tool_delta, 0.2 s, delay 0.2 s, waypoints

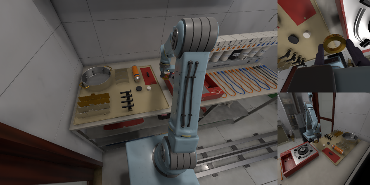R 172 501 572, 0 100 0, 100 0 -6, 52. Base. Head -12 51. Camera 648, 0 77 64, 100 0 0

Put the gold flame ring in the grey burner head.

R504554500500500499490 B500499500
